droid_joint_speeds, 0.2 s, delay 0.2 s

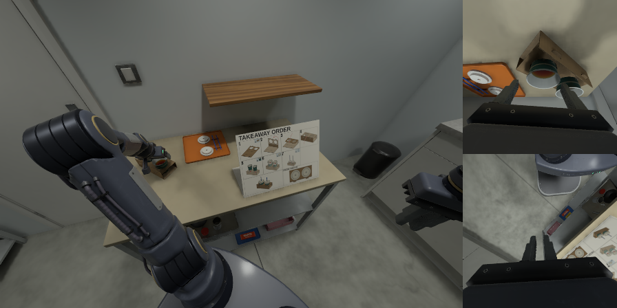R joints -10 -1 6 92 -19 95 16, 356 -234 318, 0 0 -100, 0 100 0, 14. L joints 64 11 5 102 10 21 -37, 333 625 103, 43 30 -85, -58 82 0, 88. Torso joints 428. Base. Camera 42 41 665, 62 35 -70, 49 -87 0

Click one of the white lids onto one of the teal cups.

[0.00, 0.00, 0.00, 0.00, 0.00, 0.00, 0.00, 0.87, -0.50, 0.29, -0.02, -0.32, -0.47, 0.31, 0.39, 0.35, 0.000, 0.000, 0.000, 0.00]
